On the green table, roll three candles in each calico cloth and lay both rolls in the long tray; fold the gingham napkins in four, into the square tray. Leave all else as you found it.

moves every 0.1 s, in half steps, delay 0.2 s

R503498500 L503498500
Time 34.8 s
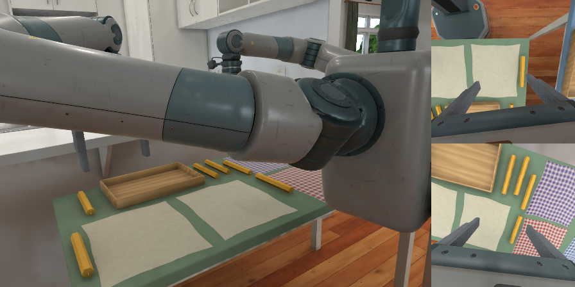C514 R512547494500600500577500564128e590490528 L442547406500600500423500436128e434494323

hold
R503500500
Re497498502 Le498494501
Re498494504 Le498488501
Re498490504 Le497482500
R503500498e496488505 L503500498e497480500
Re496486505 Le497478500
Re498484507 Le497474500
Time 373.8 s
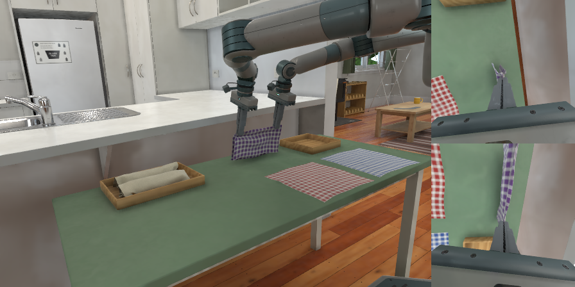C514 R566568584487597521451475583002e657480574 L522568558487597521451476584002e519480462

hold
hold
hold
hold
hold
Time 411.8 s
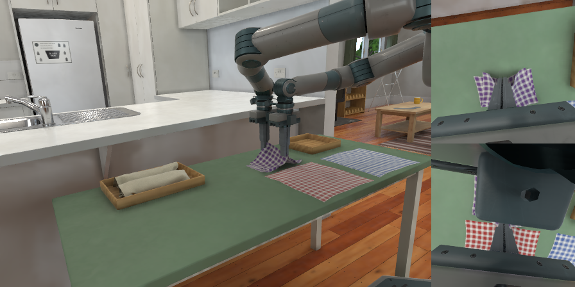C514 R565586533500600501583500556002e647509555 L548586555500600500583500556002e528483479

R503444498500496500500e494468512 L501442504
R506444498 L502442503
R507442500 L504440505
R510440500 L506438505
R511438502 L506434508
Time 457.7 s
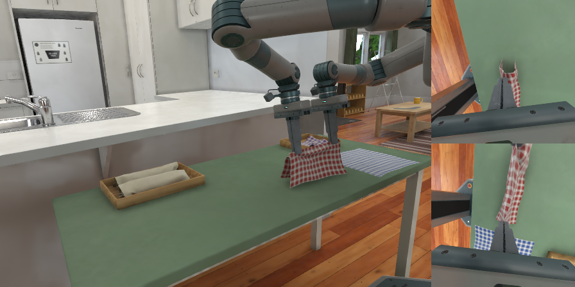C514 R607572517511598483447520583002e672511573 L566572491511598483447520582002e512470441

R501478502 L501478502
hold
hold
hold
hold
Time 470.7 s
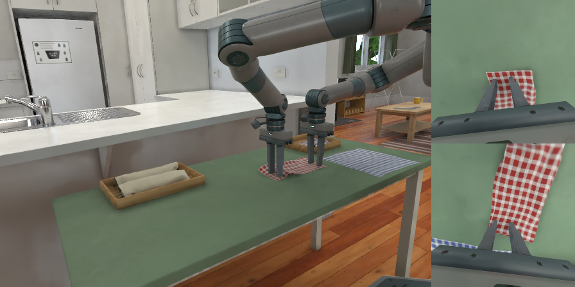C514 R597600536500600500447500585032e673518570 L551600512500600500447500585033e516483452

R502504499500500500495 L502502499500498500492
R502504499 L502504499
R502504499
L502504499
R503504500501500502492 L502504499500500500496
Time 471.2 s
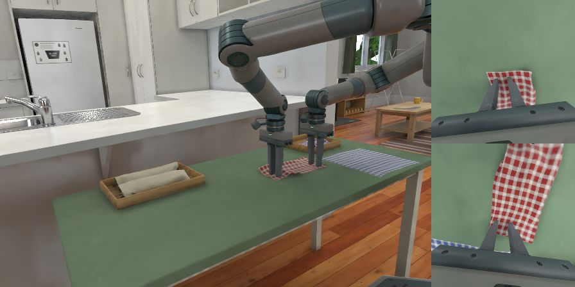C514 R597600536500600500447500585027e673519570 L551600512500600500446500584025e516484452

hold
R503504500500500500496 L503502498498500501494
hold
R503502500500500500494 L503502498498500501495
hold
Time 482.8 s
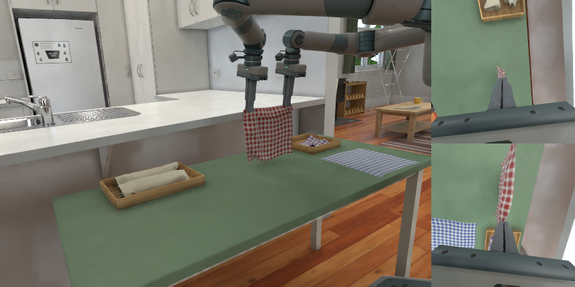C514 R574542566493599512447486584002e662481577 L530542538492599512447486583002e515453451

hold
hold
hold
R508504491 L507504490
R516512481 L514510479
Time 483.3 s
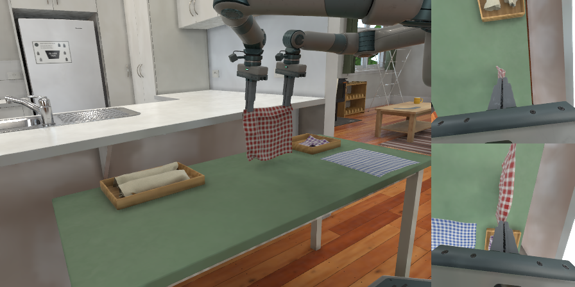C514 R574542566493599512447486584002e662481577 L530542538492599512447486583002e515453451

R523522468498500501500 L522520466
R529528458 L529526458
R530532453 L531530454e493510478
R530534453 L531532454
R531534454499500498500 L531536454499500498500
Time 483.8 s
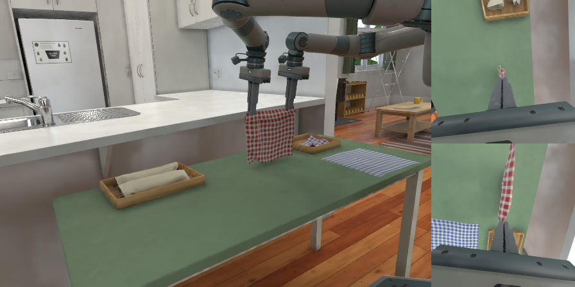C514 R577546561492599512447486584002e664485578 L534545533492599512447486583002e514455447

R531536454 L531538454
R533538453 L533540453
R533542453 L533540453
R533544453 L533542453
R533546453e506530495 L533544453
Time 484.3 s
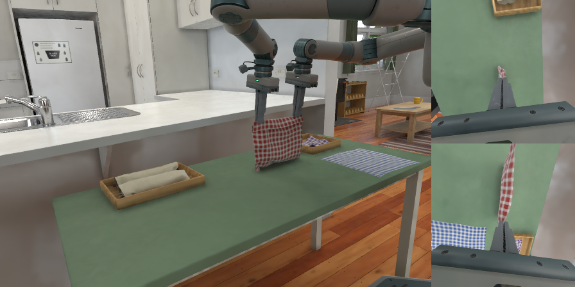C514 R583553551493599512447486584002e666491578 L539553524493599512447486583002e512459442

R531548454497500500500 L531548454499500498500
R531550454 L531550454
R531552454496500498500 L533552453496500498500e497526492
R533552453 L531552454e498528497
R531552454496500498500 L531552454496502498500e499528496
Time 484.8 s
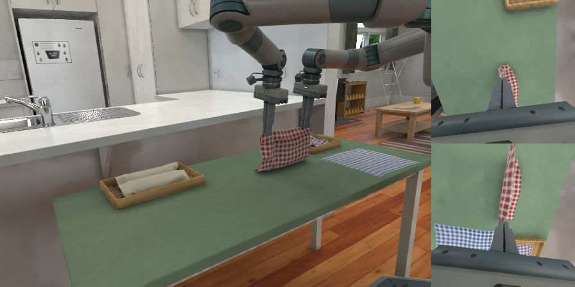C514 R589563542493599511447487584002e668498576 L545563514493599511447487584002e512464439

R531552454 L531552454e500528497
R531552454496500498500 L531552454498500497500e500530493
R531552454 L531550454498500497500
R530550453496500498500 L531550454496500498500
R530550453496500498500 L531550454496500498500
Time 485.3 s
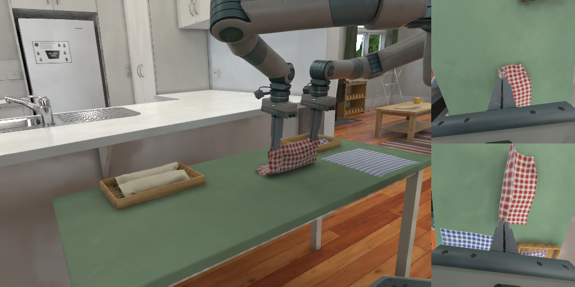C514 R595575533494599508447490584002e669506574 L551575505495599509447490584002e511470437

R531548454496500498500 L531548454496500498500
R529548456496500498500 L531546454496500498500
R529544458496500498500 L529542458496500498500
R529540458495500496500 L529540458496500498500
R527534460 L527534460495500496500
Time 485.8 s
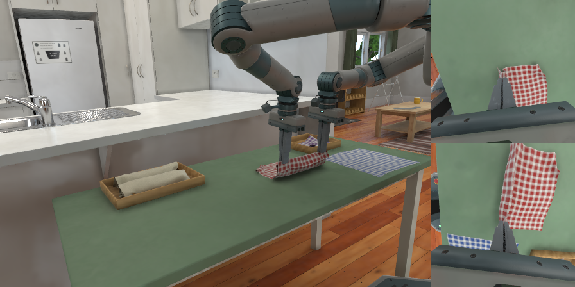C514 R600585523496600506447493584002e671515570 L557585496496600506447493584002e512477436

R527530460495500496500 L527530460495500496500
R526526461495500496500 L527526460495500496500
R525524464494500495500 L525524464495500496500
R522518469495500496500 L522518469495500496500
R518512477496500498500 L518512477
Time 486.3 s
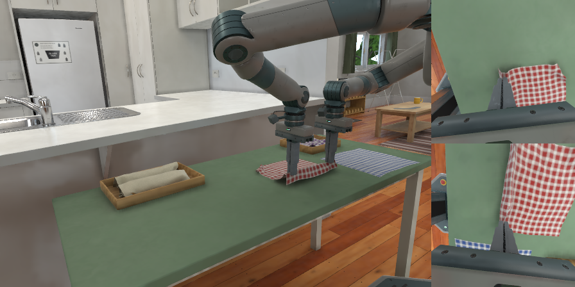C514 R605592515498600502447497585002e672520567 L562592488499600502447497584002e512482434

R512506486 L512506486
hold
hold
hold
hold
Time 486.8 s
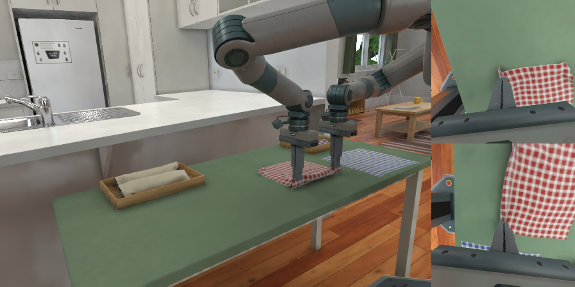C514 R608595511500600500447500585002e672522566 L565595484500600500446500584002e512484434

R501502502 L501502502498500501500e500496513
R500508503 L500506503
R499512506 L499512506
R499516508 L498514507
R499516508 L498516507
R498518507500498500500 L496518505
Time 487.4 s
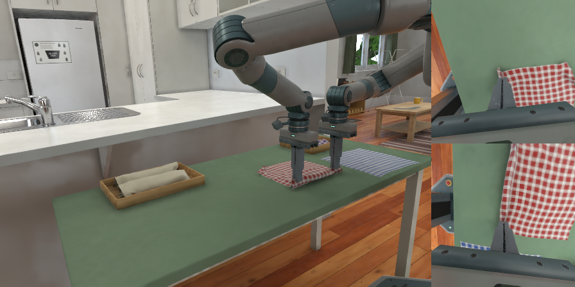C514 R607596512500600500447500585002e673523566 L564596485500600500447500584002e512484436

R498516504 L499516506
R500514503 L499512506
hold
L501502502
hold
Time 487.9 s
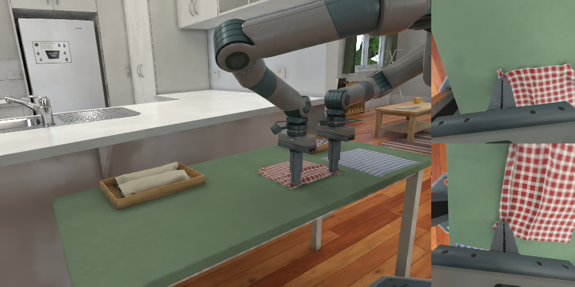C514 R607599513500600500446500584002e673524566 L564600486500600500446500584002e513486437

R501502502 L502500499
hold
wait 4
R506502498500500500510 L505500496500500500510
R508500491500500500507 L507500490500500500507
R514498485500500500504 L512500483500500500509
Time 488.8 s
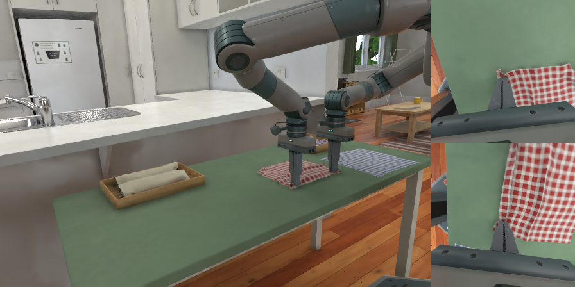C514 R607600513500600500446500584005e673524566 L564600486500600500446500584002e513486437

R514496479 L514498479
R514498479500500500508 L516498478500500500516
R514498479 L514498479
R514498479500500500509 L514498479500500500525
R516498478 L514498479
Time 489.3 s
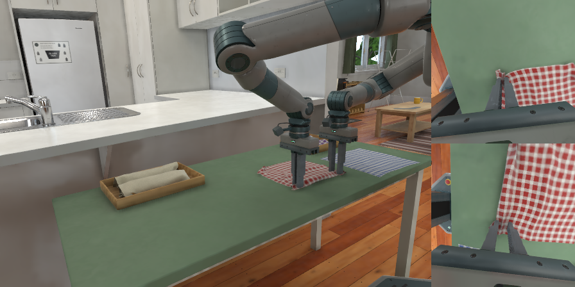C514 R609600510500600500446500584024e673526565 L566600483500600500447500585008e513487435

R514498482 L512498483
hold
hold
L503500498
hold
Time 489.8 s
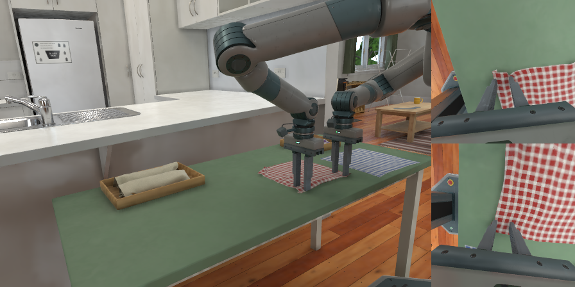C514 R611600507500600500446500584033e673527564 L568600479500600500447500584033e513488433

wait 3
R502490499 L502488499
R502480499 L503478500
R500470500501502502500 L503468500
R500468503 L502464503
R494470515 L492466513
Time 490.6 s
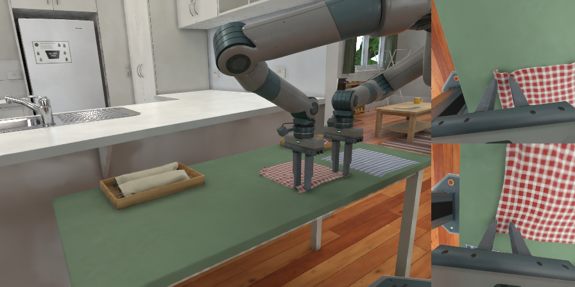C514 R611599507500600500446500584033e673526564 L568599479500600500446500584033e513487433

R485474534 L479472528
R471478559 L460476550
R461480581 L445480571
R453482595 L435482583e500468537
R453486597 L433484585e502470543
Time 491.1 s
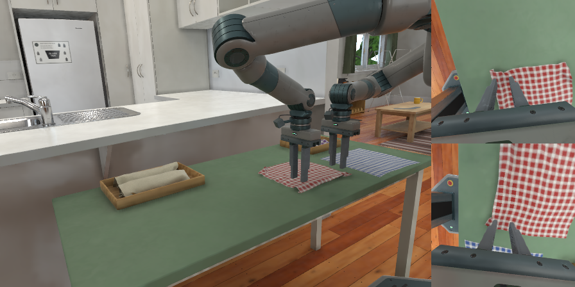C514 R608593513500600500447500585033e673521568 L563593485500600500446500584033e512482434

R459488583 L442486573
R471490564 L456490555
R481492539 L474492535
hold
hold
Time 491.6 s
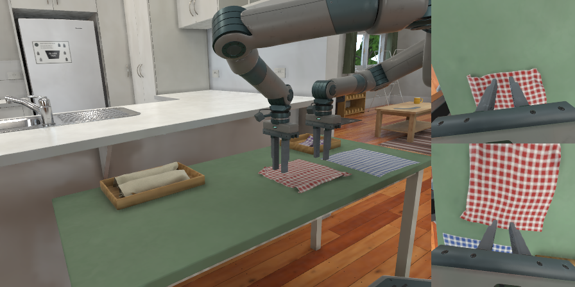C514 R599591530500600500447500585033e673516572 L551590500500600499447501584033e512477440

hold
hold
R510504497 L502504493
R518510494500500500504 L503510488500500500504
R528520491 L504520479
R534526489500500500505 L506526475
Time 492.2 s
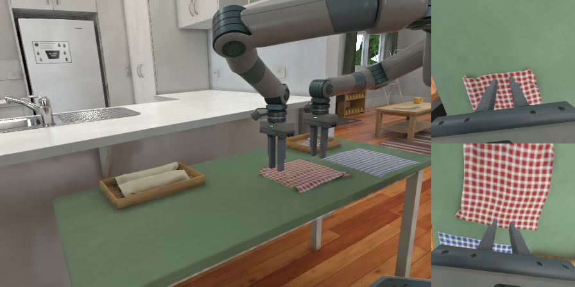C514 R599591531500600500447500585033e674516572 L550591501500600500447500585033e512478440

R533528490 L508530474501500502500
R528528491 L507530480
R518526494 L505526486
R510526497 L504524492
R504520499 L503518498
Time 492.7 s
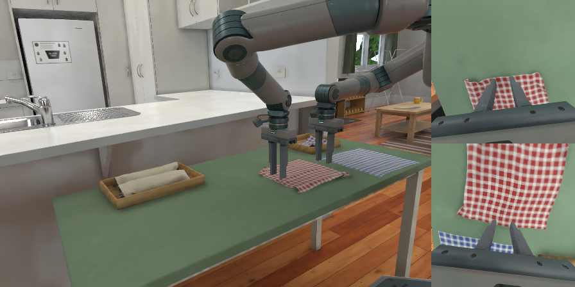C514 R605596530500600500447500585038e678520572 L551596496500600500447500585037e512481438

R503514498 L503514500
R502508499 L503508500
hold
hold
L502498499
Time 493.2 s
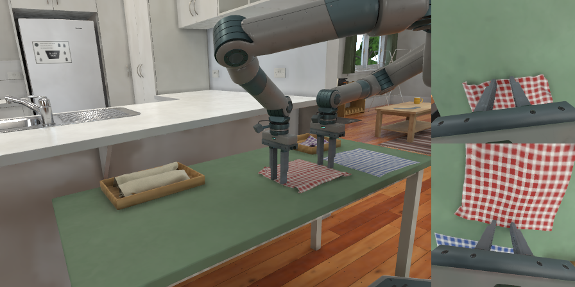C514 R605600529500600500447500585038e678521571 L551600496500600500447500585037e513483439

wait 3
R503502500 L502500499
L502502499
R503504500 L503504500
R502506499500500500494 L503504500500500500496
hold
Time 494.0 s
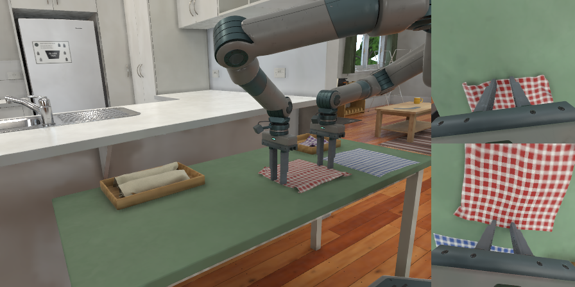C514 R605600530500600500447500585038e679522571 L551600496500600500447500585037e513484438

R503504500 L502502499
hold
R503504500500498500497 L502502499500500500495
R504504499500500500497
hold
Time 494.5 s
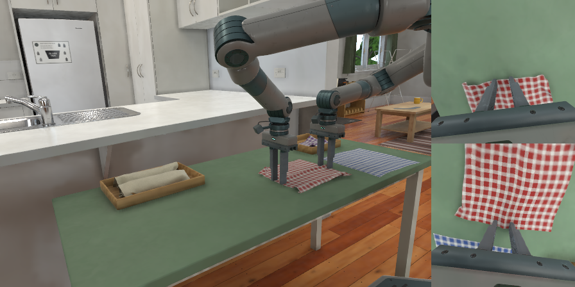C514 R605600530500600500447500585029e678522571 L551600496500600500447500585029e513484439

R503502498500500500500
R503502498500500500493 L502502499500500500495
hold
R503504500
hold
R503504500500500500496 L500502500501500502494
hold
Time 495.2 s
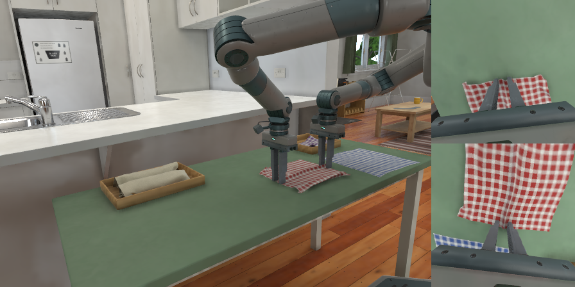C514 R605600529500600500447500585022e679522571 L551600496500600500447500585024e513484438

hold
hold
R502504499500500500494 L502502499500500500495
hold
hold
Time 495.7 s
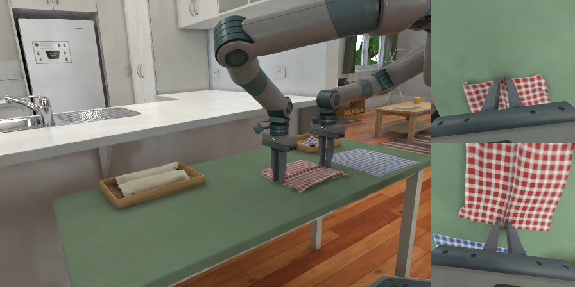C514 R605600529500600500447500585013e679522571 L551600496500600500447500585013e513484438

hold
R504502499500500500495 L502502499500500500495
hold
R503504500500500500503
hold
R503504500500500500495
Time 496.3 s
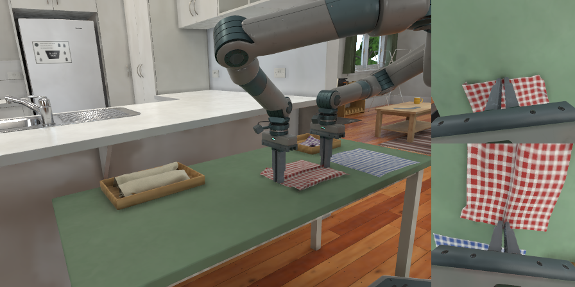C514 R605600529500600500447500585009e679522571 L551600496500600500447500585009e513484438

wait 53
R503502498 L502500499
hold
R503498498502498499500 L502498499
R503496498 L502496499
R503494498 L502492499498500501500
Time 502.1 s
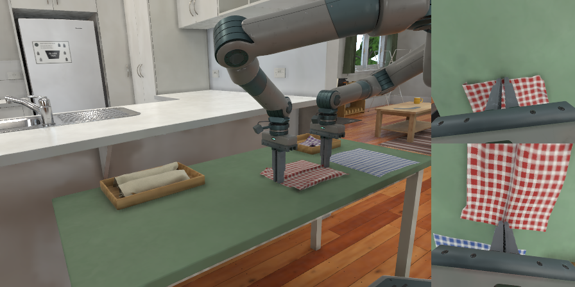C514 R605600530500600500447500585002e679522571 L551600496500600500447500585008e513484438

R503490498 L503490500
R503484498499500498500 L503484500498500501495
R503480498 L504480499
R503478498496500498500 L503478498499500498500
R503478498 L503480498
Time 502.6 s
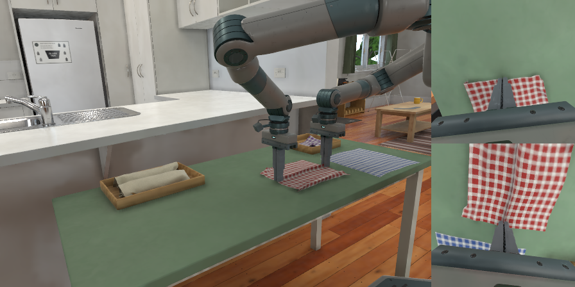C514 R605598529501600500446500584002e678521571 L551598496500600499447500585002e512482438

L502484499
L502490499497500500500
hold
hold
hold
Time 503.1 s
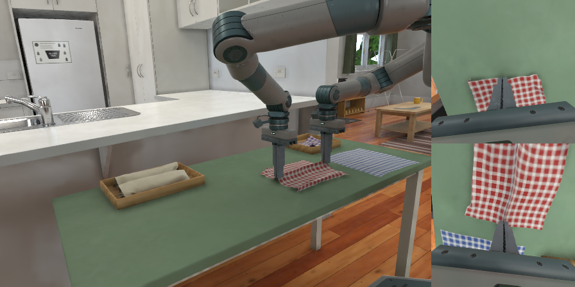C514 R605596529501600499446502584002e678520572 L551596496501600498446502584002e512481438

R502492499499500498500 L504492499
R503484498 L505486496499500498500
R504472495495500496500 L506474495495500496500
R505462494492500496500 L507462492491500494500
R507450492488502494500 L508452491490500493500
R508444491487502492500 L510444490488500491500
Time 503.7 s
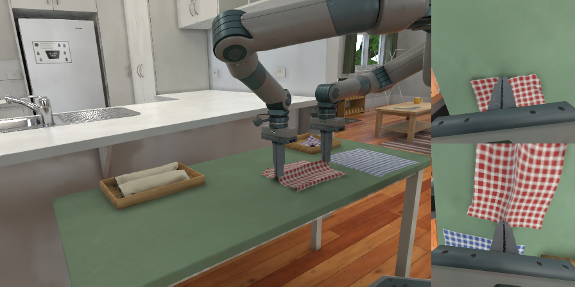C514 R606593528503600497446504584002e677518572 L552593495502600497446504584002e512479437

R507442490487500492500 L510442487486500491500
R509442488487500492500 L510442487486500491500e498468504
R509442486487500492500 L510442487487500492500e498464504
R511440484487500492500 L512440486487500492500
R512436483486500491500 L514436482486500491500
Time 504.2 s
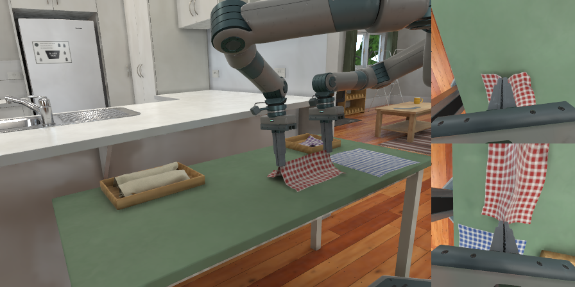C514 R607582527508599488447514584002e677514575 L553582493508599488447514584002e511473437

R514434479486500491500 L514434479486500491500
R514436479486500491500 L514436479486500491500
R514440479487500492500 L514440479486500491500
R514452485490500493500 L514452485487500492500
R510464487492500493500 L512464489
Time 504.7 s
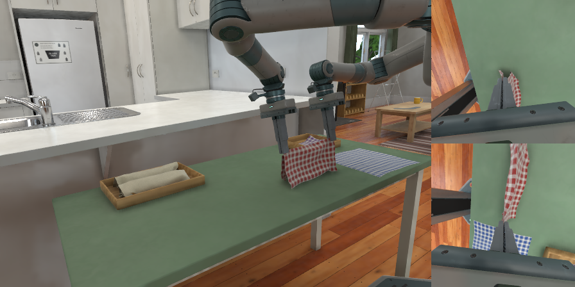C514 R609571523513597479448524582002e676510576 L555571490513597480448524582002e511467436

R507478492 L507478492
hold
hold
hold
R503498500498500501500
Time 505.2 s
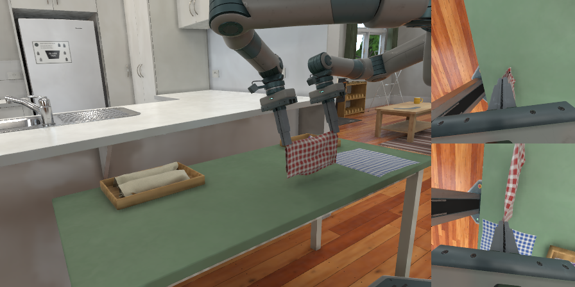C514 R610564521517595474449531581002e674507576 L556564488516595475449530580002e511465435

hold
hold
hold
hold
hold
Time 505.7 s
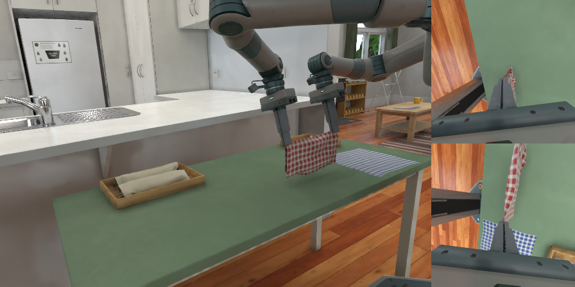C514 R610564521517595474449531580002e675507576 L556564488516595475449530580002e511465435

hold
hold
hold
hold
hold
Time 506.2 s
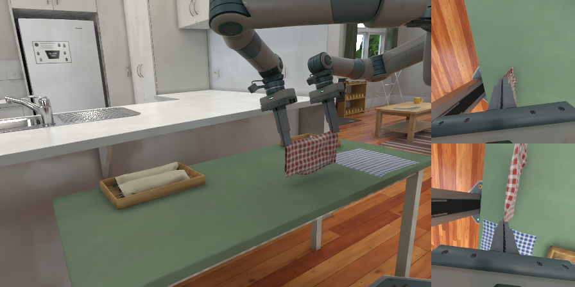C514 R610564521517595474449531580002e675507576 L556564488516595475449530580002e511465435

hold
R500502503 L500502503499500498500
R498506507 L497506510
R492514516499500498500 L492512516496500498500
R488518524496500498500 L488516524496500498500
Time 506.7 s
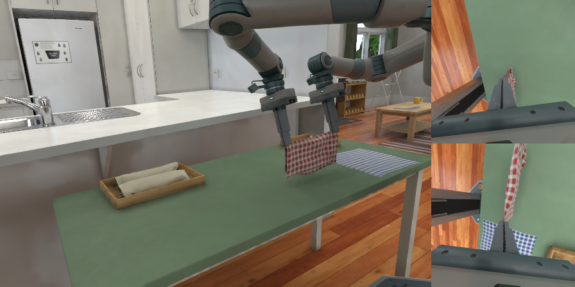C514 R610564521517595474449531580002e675508576 L556564488517595474449531580002e511465436

R486522528496500498500 L484520529496500498500e506508538
R484524529496500498500 L483522530496500498500
R483522530496500498500 L483520530496500498500
R483520530496500498500 L482518529496500498500
R484518532496500498500 L481518532496500498500
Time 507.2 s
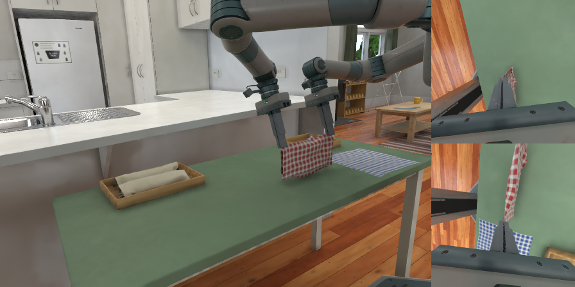C514 R607568526518594471450534580002e674509575 L553568493519594471450534579002e512467442

R482520533496500498500 L481520532496500498500
R482520533496500498500 L482522533496500498500
R481522532496500498500 L482522533496500498500
R481524532496500498500 L482524533496500498500
R481526532496500498500 L483526530496500498500
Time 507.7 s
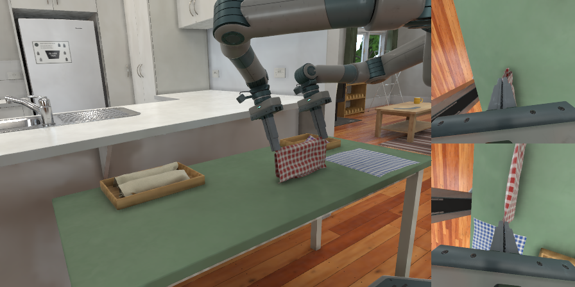C514 R603573533520593468450538578002e672510574 L549573500521593468450538578002e514471450

R483530530496500498500 L483528530496500498500
R483532530496500498500 L483532530496500498500e517524550
R483534530 L483534530496500498500
R483536530497500500500e472502483 L481536532
R483536530497500500500 L481536532497500500500
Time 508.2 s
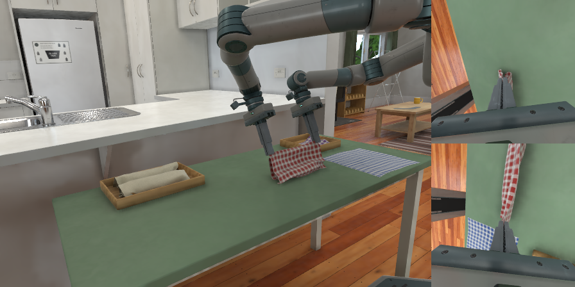C514 R598579540522591465451542577002e668511571 L545579506523591465451542577002e517475458

R481538532 L481538532497500500500
R481540534499500498500 L481540534
R478542537499500498500 L480542537499500498500
R477544540 L479544538
R477544540500500500500 L478544537497500500500
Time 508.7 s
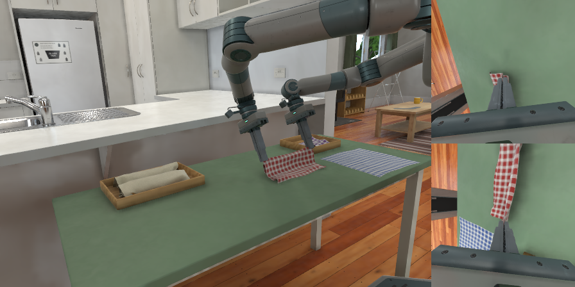C514 R594586546523590463452544576002e663512568 L541586512524590463452544576002e520481465

R481540534500500500500 L478540534
R484532529 L483532530
R490522523 L488522524
R492514516 L492512516
R496508511 L496506511
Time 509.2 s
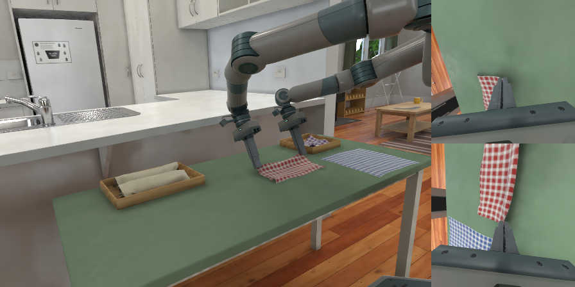C514 R590595553524589461452546575002e653512560 L536595520525589461452546575002e526489474

R498502507 L498504507
R501500504
hold
hold
hold
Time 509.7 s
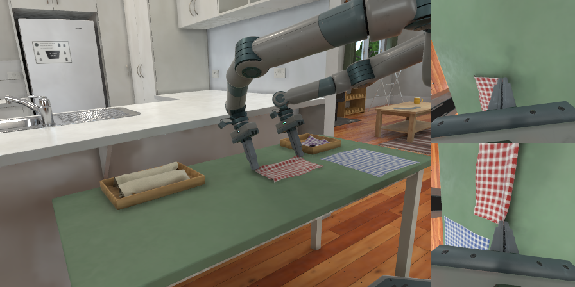C514 R588598556524589462452545575002e649512556 L534598523524589462452546575002e528492477

hold
hold
hold
R505496496
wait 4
R503496500500500500507 L502496499500502500510
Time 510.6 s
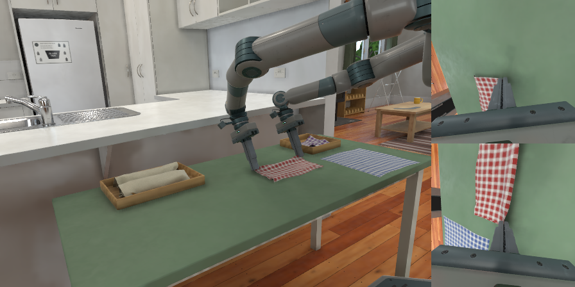C514 R588598556524589462452545575002e650512556 L534598523524589462452545575002e528492477

R503496500498500501518 L500496500500502500518
R501494502 L500494503
R502492503500500500503 L501492504500500500503
R499484508504500502500 L497484510505500504500
R495476514509500506500 L494476515509500506500
R493470518514500509500 L490470517514500509500e486468491
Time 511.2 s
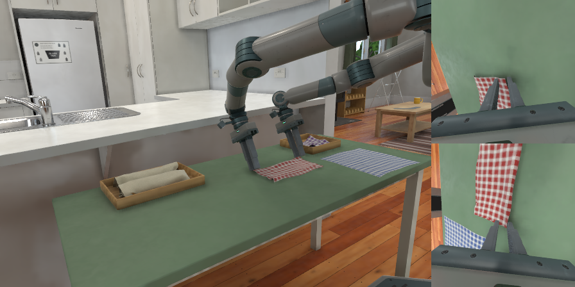C514 R588597557524589461452545575023e649511556 L534597523524589461453546575023e528492477

R493470518514500509500 L489470516514500509500
R497478512510500507500 L494476512
hold
hold
hold
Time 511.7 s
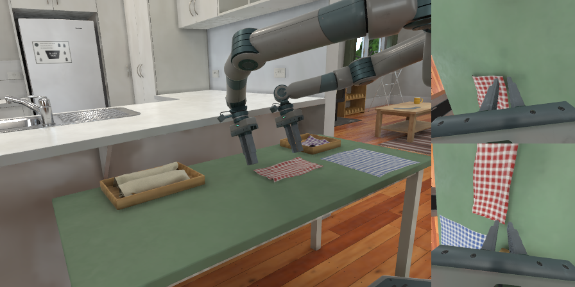C514 R586592560520593469450537579023e654509562 L532592526520593469451537579023e525485474

L502498499
hold
R504496495501502502500 L503496500501502502500
R504494492503504500500 L504494502504504502500
R507492482507510502503 L505490506507510502503
R510488473508516504500 L506486511510516503500
